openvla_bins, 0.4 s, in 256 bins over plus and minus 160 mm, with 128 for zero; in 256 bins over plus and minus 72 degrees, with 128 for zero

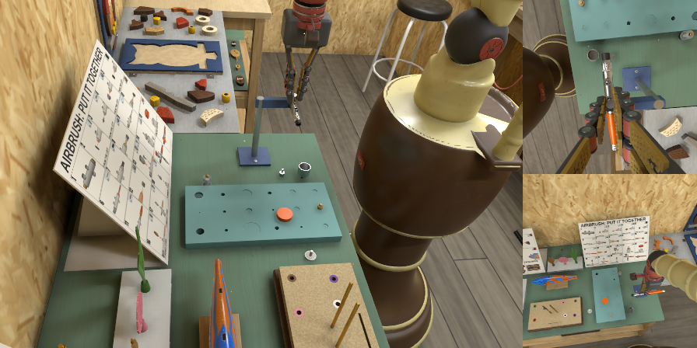R 76 -185 946, -9 73 68, -99 -1 -12, 10. Base. Camera 713, 10 -73 -68

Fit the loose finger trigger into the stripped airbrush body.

129 130 130 128 129 127 4 128 128 128
